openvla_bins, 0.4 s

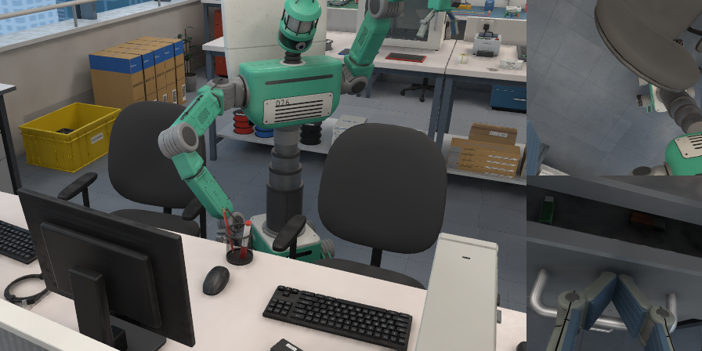R -175 351 1768, -30 87 -39, -93 -17 34, 0. L 560 -448 1730, -1 90 43, -92 16 -36, 116. Base. Camera 1171, 1 -90 -43

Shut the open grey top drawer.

119 137 110 127 128 128 0 128 128 128 128 128 128 255 128 128 128
